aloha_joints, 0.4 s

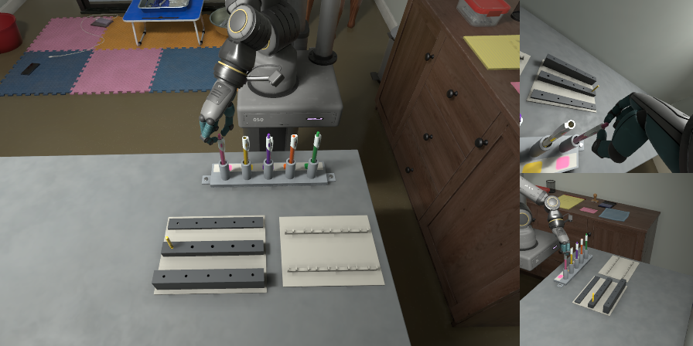R joints -47 -32 -52 142 -77 46 84, 384 -122 136, 7 -6 -100, 77 -63 10, 7, tips 14 25 90, 15 51 91, 5 37 58. Torso joints 527. Base. Camera 839 -30 602, -62 -1 -79, 0 100 -2
[-0.817, -0.562, -0.901, 2.479, -1.351, 0.801, 1.461, 0.08, 0.014, 0.025, 0.090, 0.015, 0.051, 0.091, 0.005, 0.037, 0.058, 0.527, 0.000, 0.000, 0.000]

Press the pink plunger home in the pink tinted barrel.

[-0.821, -0.565, -0.893, 2.468, -1.337, 0.812, 1.449, 0.07, 0.014, 0.026, 0.090, 0.015, 0.052, 0.091, 0.005, 0.037, 0.062, 0.527, 0.000, 0.000, 0.000]
